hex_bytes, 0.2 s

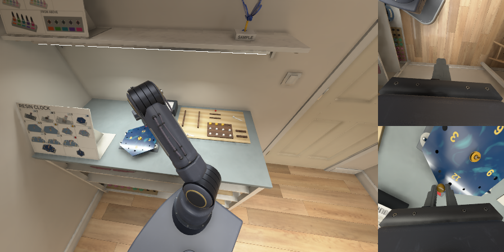R -274 607 560, 0 100 0, -81 0 -58, 19. L -386 435 -267, 0 100 1, -13 0 -99, 0. Base. Head -54 49. Camera 686, 0 75 66, 100 0 0

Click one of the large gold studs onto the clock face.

77E8CC83F8047FE789FFF7FB804802800800800FFF800800800800800
